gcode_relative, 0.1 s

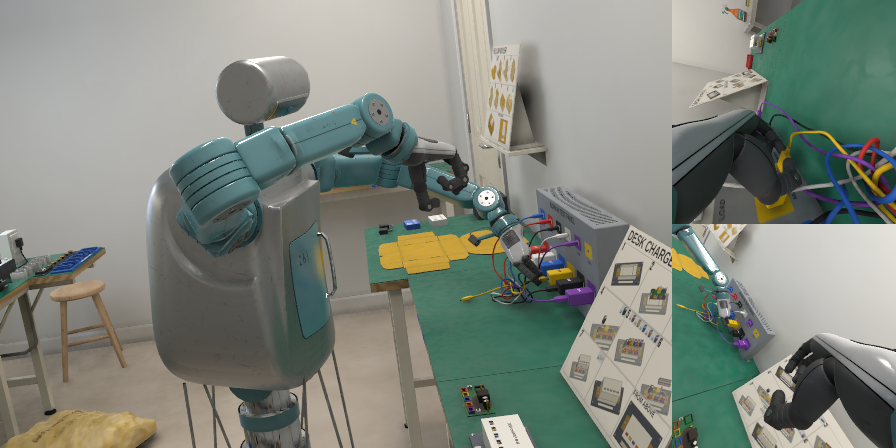R 441 -151 1173, 19 18 -97, 68 68 26, 18, tips 17 24 106, 17 70 108, 7 43 74. L 564 355 868, 52 11 -85, -13 99 4, 4, tips 20 -33 107, 18 -59 109, 6 -45 63. Base. Camera 600 -1437 1424, -26 94 -20, 96 24 -15

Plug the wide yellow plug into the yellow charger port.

T1 G91 G1 X0.0 Y0.0 Z0.0 A0.0 B0.0 C0.0 S17.7
T2 G91 G1 X0.4 Y0.1 Z0.0 A0.0 B0.0 C0.0 S0.0
